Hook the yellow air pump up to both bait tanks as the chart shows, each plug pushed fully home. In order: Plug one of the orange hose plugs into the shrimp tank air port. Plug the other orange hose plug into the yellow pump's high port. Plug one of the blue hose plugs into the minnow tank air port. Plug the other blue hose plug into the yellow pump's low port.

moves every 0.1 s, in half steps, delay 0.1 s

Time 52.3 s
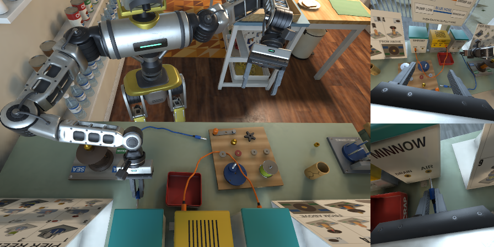C558 R466669279501578438400500498014e396606317 L562604343474557422405500531080e588583456

hold
hold
hold
hold
R500500489500502500500
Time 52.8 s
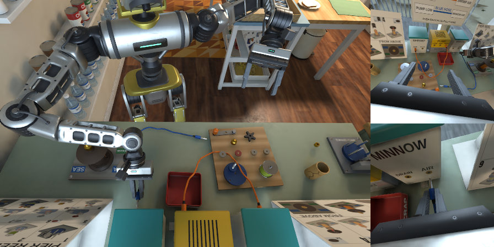C558 R466669278501578438400500498014e396605317 L562604343474557422405500531080e588583456

R499498478
R501498479
R502498484
R501498485
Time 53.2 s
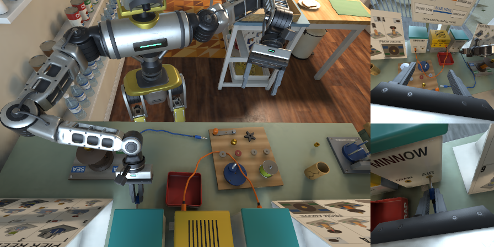C558 R466669275501578438400500499014e396605317 L562604343474557422405500531080e588583456

R499498485
R499498478
R499498472
R500498470
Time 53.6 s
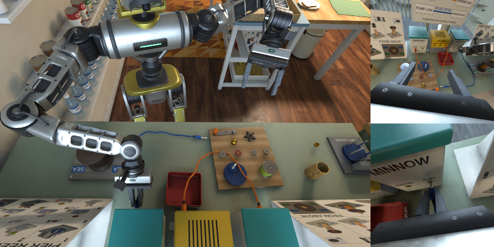C558 R466669271501579439400500499014e397605317 L562604343474557422405500531080e588583456

R499498466
R500498464
R499498460
R501498468
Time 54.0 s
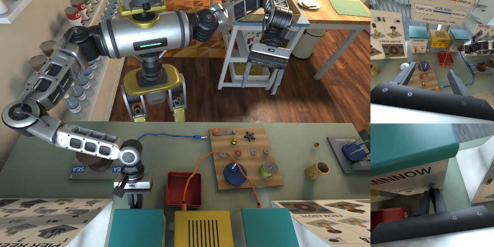C558 R466669267501580440400500499014e398605316 L561604344474557422405500531080e588583456

R499496478
hold
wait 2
R500496489
R500496500e496494501
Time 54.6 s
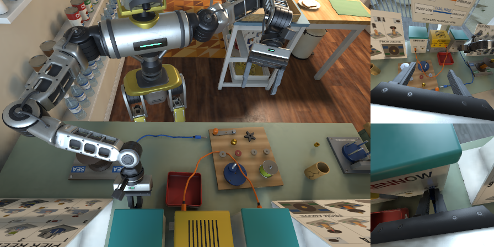C558 R466669266500580440400500499014e398605316 L561603344474557422405500531080e588583456

R499496502
R501496503496500499515
R500496500498500499500
R499496502
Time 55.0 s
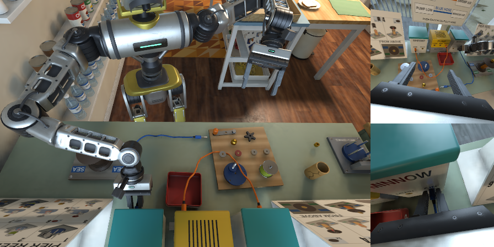C558 R466668266501578438400500499029e398605316 L562604343474557422405500531080e588583456

R500482511
R503460527
R511440548
R518430568500496500500
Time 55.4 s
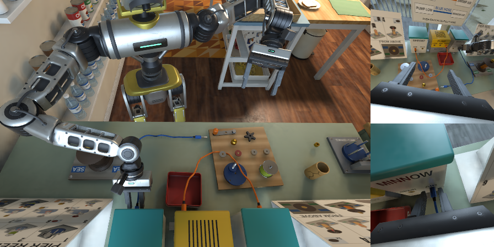C558 R466664269501578438400500499029e397603316 L562604343474557422405500531080e588583456

R528436578500480500500e494464500
R533448580499464502500
R538460579499456502500
R540470578498452499500
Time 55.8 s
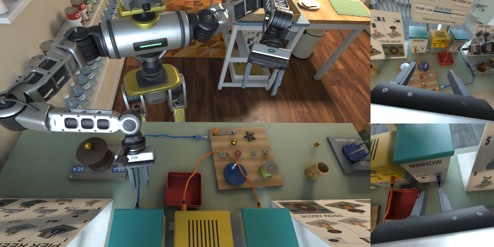C558 R471650285510578438401500485029e395596317 L562604343474557422405500531080e588583456

R544478575498450499500
R547484576498450499500
R549490577500450500500e507490498
R552494575501450498500e511492498
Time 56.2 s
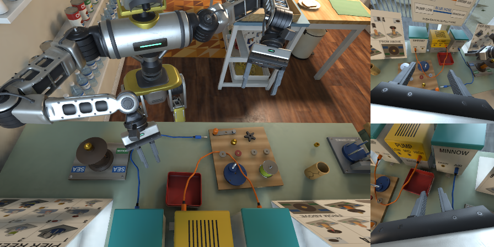C558 R480645302531577444413499450029e393594317 L561604343474557422405500531080e588583456

R554500576499450497500e515498495
R554504576499450497500e524500493
R554506574501450498500e526504492 Le500500500
R555512572501450498500e532506492
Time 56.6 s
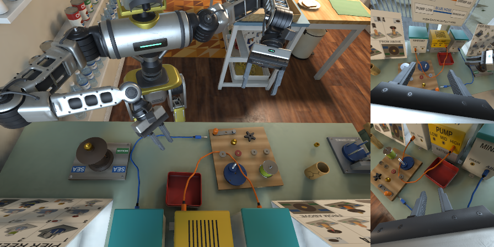C558 R492645318550576459437500422029e397593316 L562604343474557422405500531080e588583456

R556518570499450497500
R555524568499450497500
R551538565501452498500
R550548558501454498500
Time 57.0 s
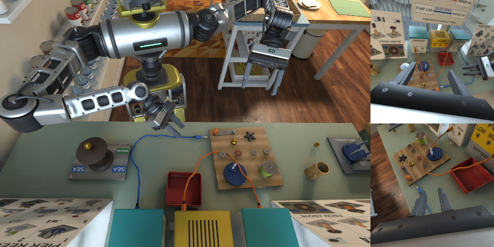C558 R504648334563575480470499405029e405595314 L562604343474557422405500531080e588583456

R545564546501464498500e546538497
R539572533501478498500e545544499
R527562520
R514542507
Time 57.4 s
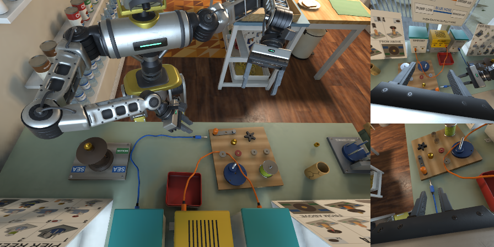C558 R514661344567574498496500400029e415603313 L562604343474557422405500531080e588583456

R508522501
R504514499500500500500
hold
hold
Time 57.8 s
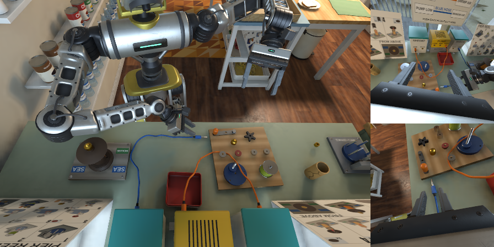C558 R516668345567574498497500400029e417608314 L562604343474557422405500531080e588583456

hold
R511516500
R523534500500498500500
R530550500
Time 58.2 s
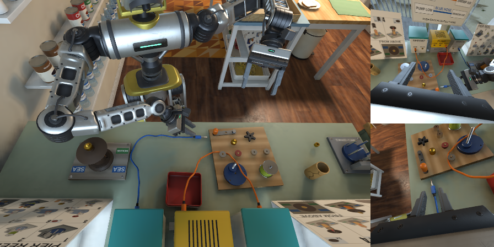C558 R517669345567574498497500400029e418610314 L561604343474557422405500531080e588583456

R526554499e529530508
R515546501e519522507
R504532499e506520506
R500516500e501514504 L500500500
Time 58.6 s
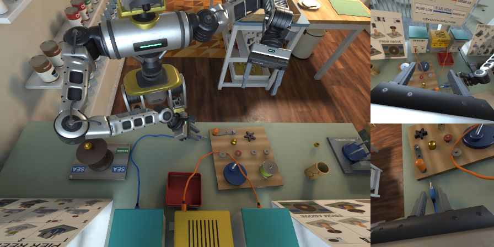C558 R522680345567574499498500400029e424616316 L562604343474557422405500531080e588583456

R500506500e499506502
hold
R500500500499500502471
hold
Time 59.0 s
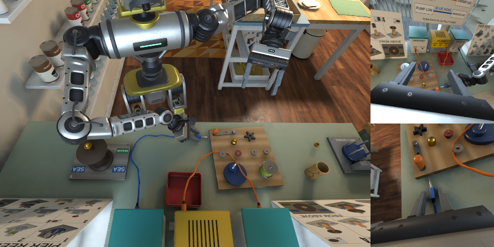C558 R522682345567574499498500400028e424618316 L562604343474557422405500531080e588583456

hold
hold
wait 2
R501474496
R503446492501502498500
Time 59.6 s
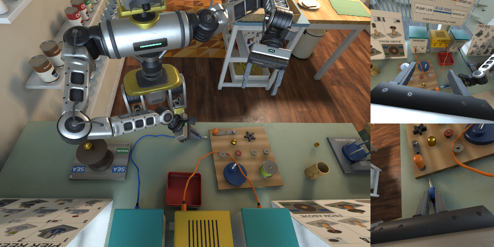C558 R522682345566575499498500400014e424617316 L562604343474557422405500531080e588583456

R503430486503516499500
R504430476507534498500e498480495
R506436466510544497500e503486497
R506448458510548497500
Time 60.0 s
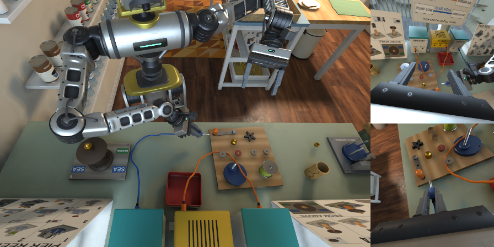C558 R523669342567574492486502401014e423612315 L562604343474557422405500531080e588583456

R510460448510550497500
R510468440508550494500
R510474436508550494500
R510478436508550494500e522502504
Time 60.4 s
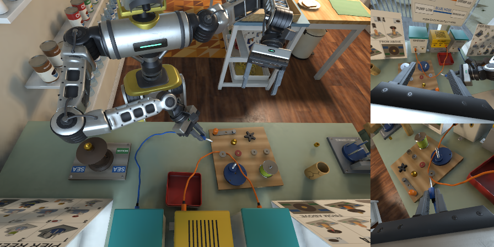C558 R525659331562574474452510413015e425612315 L562604343474557422405500531080e588583456

R510482436507550492500e526502505
R511484434505550491500e528504506
R509490433505550491500
R509490433503550491500
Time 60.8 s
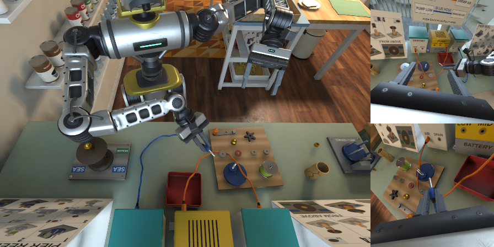C558 R527655317553573456424518438015e430613316 L562604343474557422405500531080e588583456

R508494435503550491500
R508496435503550491500
R508504435501550490500
R506512434501548492500
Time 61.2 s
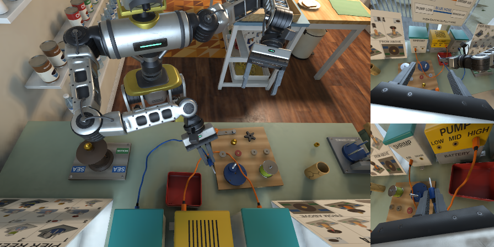C558 R529654302538571441408526471015e437615318 L562604343474557422405500531080e588583456

R507520426500538494500e538492511
R509524420500526494500e530480506
R507518432
R503510455
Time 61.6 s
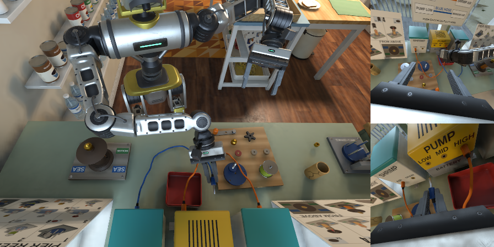C558 R531658286524570433405531499015e446614321 L562604343474557422405500531080e588583456

R501502473
R501500485500500500500
hold
R501498498
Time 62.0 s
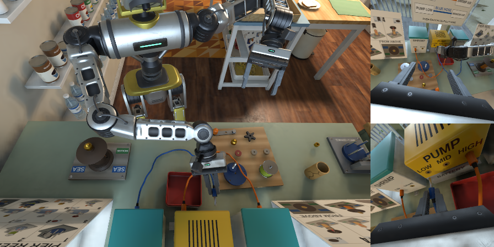C558 R531659279523570432405531500015e446614321 L562604343474557422405500531080e588583456

hold
hold
hold
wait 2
R500500489
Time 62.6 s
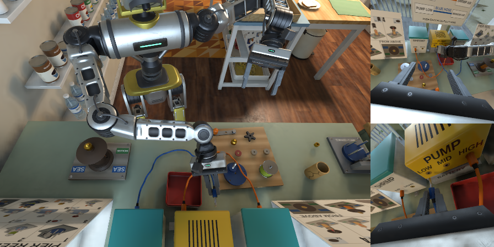C558 R531659279523570432405531500015e446614321 L562604343474557422405500531080e588583456

R501500479504500499500
R501500479
R501498485
R500498487
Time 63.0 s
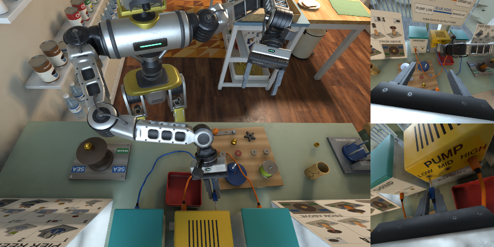C558 R531659276523571434405531500015e447613321 L562604343474557422405500531080e588583456

R501498485
R501498479
R499498472
R500498470
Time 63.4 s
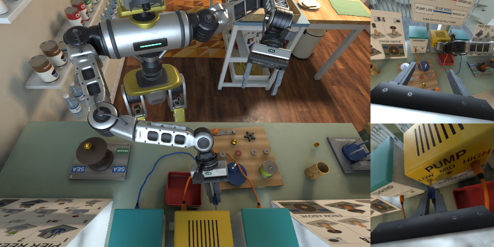C558 R531659272523572434405531500015e448613321 L562604343474557422405500531080e588583456

R500498464
R498498463
R499498455
R497498454
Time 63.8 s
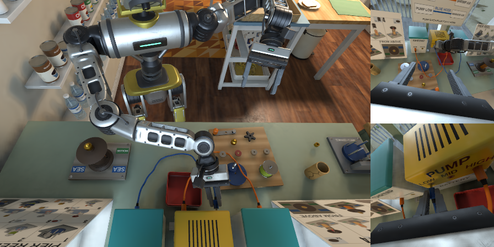C558 R531659270523573436405531500015e449613322 L561603344474557422405500531080e588583456

hold
hold
R497496478492502499500
hold
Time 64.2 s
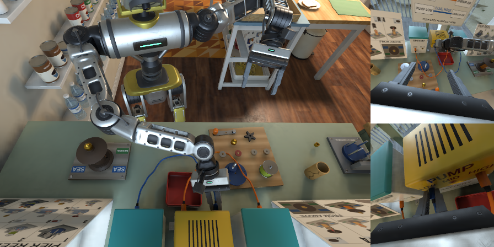C558 R531659267524573436405531500015e450613322 L561603343474557422405500531080e588583456

hold
R498496489
R498496499
R497496501
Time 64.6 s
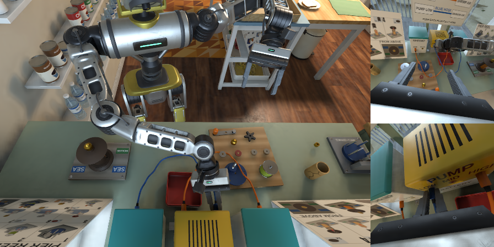C558 R531659267523573435405531500015e449613322 L562604343474557422405500531080e588583456

R499496502496500501514
hold
R497492501498502499500
R492482512
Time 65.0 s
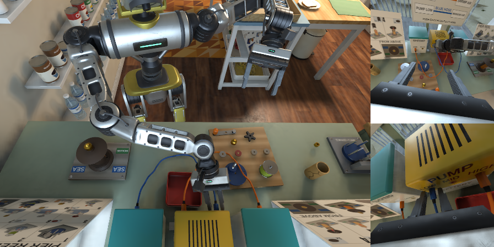C558 R531658267523571434405531500029e449613322 L562604343474557422405500531080e588583456

R483462526500500500500
R468444544499494504500
R453436556497486508500
R448440558493472514500
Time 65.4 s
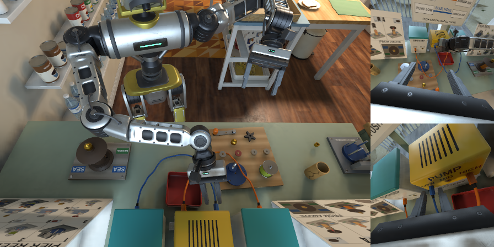C558 R527651273524571433405530498029e443610319 L562604343474557422405500531080e588583456

R447446555488462521540
R447452554486458523540e423460484
R447454554484456520540e427458489
R450458552483458519540e428462494
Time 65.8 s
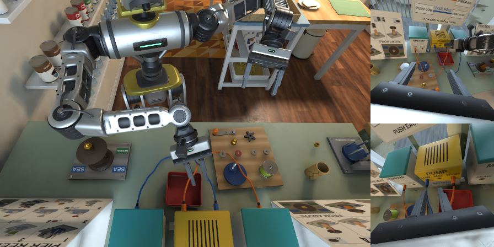C558 R516639285532569434405517473029e427602314 L562604343474557422405500531080e588583456

R453464549484462516540e432468500
R460470541488472511540
R469476529491482507531
R484488516496490505500
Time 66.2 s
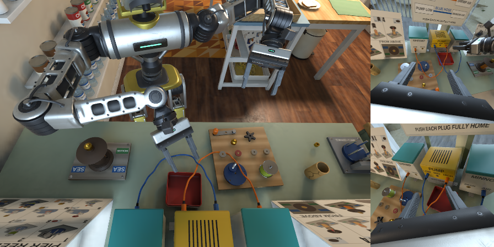C558 R506630295542565436415503447069e412595313 L562604343474557422405500531080e588583456

hold
R500500500
R500500500
hold
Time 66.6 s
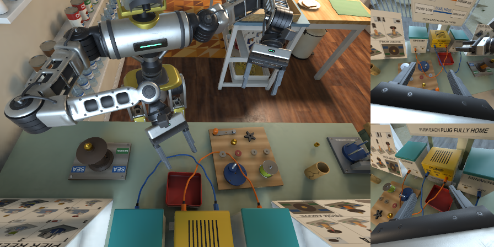C558 R504629297543564437418500443080e410594314 L562604343474557422405500531080e588583456

hold
hold
hold
hold
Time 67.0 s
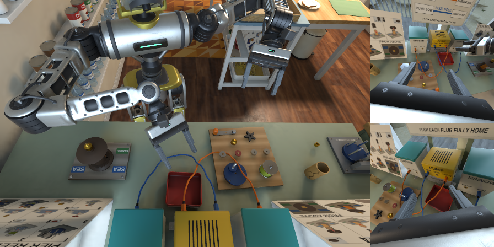C558 R504629297543564437418500443080e410594314 L562604343474557422405500531080e588583456

hold
hold
hold
hold
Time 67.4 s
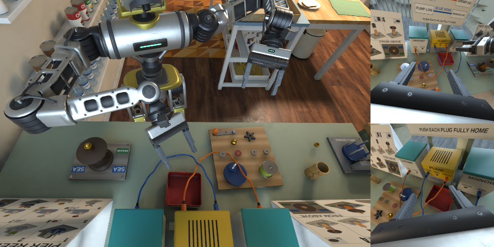C558 R504629297543564437418500443080e410594314 L562604343474557422405500531080e588583456

done
